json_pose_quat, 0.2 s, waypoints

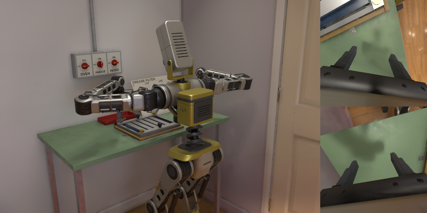R 248 -379 127, 0 0 -100, 2 100 0, 80. L 295 233 145, 0 0 -100, -80 60 0, 80. Base. Camera -1091 1067 652, 75 -61 -27, -64 -77 -3
{"right": {"position": [0.248, -0.379, 0.127], "rotation": [0.001, -0.011, -1.000, 0.001], "gripper": 0.080}, "left": {"position": [0.295, 0.233, 0.145], "rotation": [0.001, -0.446, 0.895, -0.001], "gripper": 0.080}, "base": [0.000, 0.000, 0.000]}

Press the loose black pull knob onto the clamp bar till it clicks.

{"done": true}
